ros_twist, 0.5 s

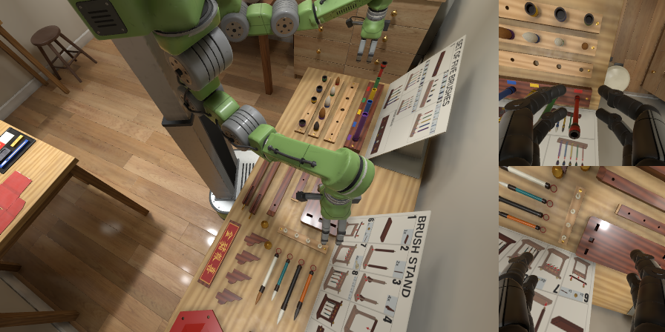R 382 -446 178, 0 0 -100, 0 100 0, 126, tips 18 -74 147, 18 74 147, -18 74 147, -18 -74 147. L 567 192 172, 1 0 -100, 28 96 1, 42, tips 19 29 146, 18 -29 146, -18 -29 147, -18 29 147. Base. Camera 279 -664 866, -16 47 -87, 99 7 -15

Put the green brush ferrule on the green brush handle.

right_twist: {linear: {x: 0.000, y: 0.000, z: 0.000}, angular: {x: 0.00, y: 0.00, z: 0.00}}
right_gripper: {position: 0.126}
right_thumb: {thumb_x: 0.000, thumb_y: 0.000, thumb_z: 0.000}
right_index: {index_x: 0.000, index_y: 0.000, index_z: 0.000}
right_middle: {middle_x: 0.000, middle_y: 0.000, middle_z: 0.000}
right_ring: {ring_x: 0.000, ring_y: 0.000, ring_z: 0.000}
left_twist: {linear: {x: -0.169, y: 0.077, z: -0.123}, angular: {x: 0.00, y: 0.00, z: 0.26}}
left_gripper: {position: 0.042}
left_thumb: {thumb_x: 0.000, thumb_y: 0.000, thumb_z: 0.000}
left_index: {index_x: 0.000, index_y: 0.000, index_z: 0.000}
left_middle: {middle_x: 0.000, middle_y: 0.000, middle_z: 0.000}
left_ring: {ring_x: 0.000, ring_y: 0.000, ring_z: 0.000}
cmd_vel: {linear: {x: 0.000, y: 0.000}, angular: {z: 0.000}}
